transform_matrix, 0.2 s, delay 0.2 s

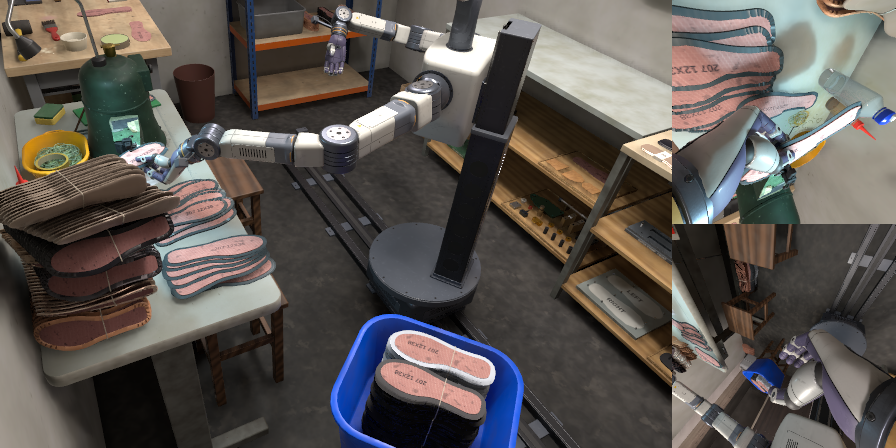R 534 -114 913, -42 91 2, 12 8 -99, 47, tips 16 15 124, 21 77 125, 4 77 126, -12 78 122, -28 80 109. L 657 736 909, 98 19 3, 0 -12 99, 0, tips 16 -36 124, 21 -51 126, 4 -51 124, -13 -47 121, -27 -49 109. Base. Camera -277 1535 1706, 31 -69 -65, -89 -45 6
right matrix: 0.902 0.117 -0.416 0.534 0.409 0.076 0.909 -0.114 0.138 -0.990 0.021 0.913; gripper: 0.047; thumb: 0.016 0.015 0.124; index: 0.021 0.077 0.125; middle: 0.004 0.077 0.126; ring: -0.012 0.078 0.122; little: -0.028 0.080 0.109
left matrix: -0.197 -0.004 0.980 0.657 0.973 -0.121 0.195 0.736 0.118 0.993 0.028 0.909; gripper: 0.000; thumb: 0.016 -0.036 0.124; index: 0.021 -0.051 0.126; middle: 0.004 -0.051 0.124; ring: -0.013 -0.047 0.121; little: -0.027 -0.049 0.109
base: 0.000 0.000 0.000

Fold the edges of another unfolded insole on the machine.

right matrix: 0.902 0.117 -0.416 0.534 0.409 0.076 0.909 -0.115 0.138 -0.990 0.021 0.913; thumb: 0.015 0.015 0.124
left matrix: -0.106 -0.014 0.994 0.656 0.987 -0.121 0.104 0.720 0.118 0.993 0.027 0.909; thumb: 0.016 -0.048 0.120; index: 0.020 -0.042 0.122; middle: 0.004 -0.052 0.124; ring: -0.012 -0.043 0.120; little: -0.028 -0.049 0.109
